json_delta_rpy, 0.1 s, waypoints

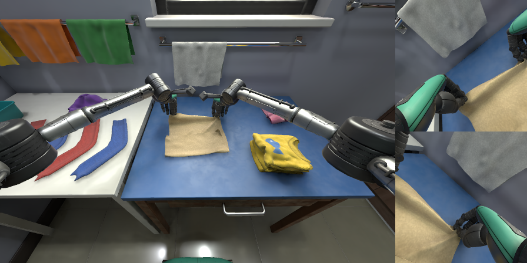R 719 -95 784, 2 1 -100, 99 11 3, 0, tips 17 49 121, 28 55 126, 4 51 124, -13 48 122, -28 50 109. L 699 109 816, 5 1 -100, -100 -1 -5, 0, tips 13 -48 123, 22 -50 125, 3 -51 125, -13 -47 122, -28 -49 109. Base. Head 0 33. Camera 181 0 1219, 70 0 -71, 0 -100 0

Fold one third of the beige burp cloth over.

{"right": {"position": {"x": -3.4, "y": -2.0, "z": 7.7}, "rotation": {"roll": 0.1, "pitch": 0.0, "yaw": 1.8}, "thumb": {"thumb_x": 3.3, "thumb_y": 24.5, "thumb_z": -14.9}, "index": {"index_x": -9.0, "index_y": -18.9, "index_z": -9.5}, "middle": {"middle_x": 1.1, "middle_y": -7.0, "middle_z": -4.1}, "ring": {"ring_x": 0.0, "ring_y": -0.1, "ring_z": 0.0}}, "left": {"position": {"x": -0.9, "y": -0.3, "z": 1.5}, "thumb": {"thumb_x": 7.8, "thumb_y": -32.5, "thumb_z": -19.8}, "index": {"index_x": -2.3, "index_y": 19.9, "index_z": -9.9}, "middle": {"middle_x": 1.5, "middle_y": 10.3, "middle_z": -5.6}, "ring": {"ring_x": 0.0, "ring_y": -0.3, "ring_z": -0.1}, "little": {"little_x": 0.0, "little_y": -0.2, "little_z": 0.0}}, "base": {"forward": 0.1, "left": -0.3, "turn_left": 0.0}, "head": {"pan": -0.3, "tilt": 0.0}}
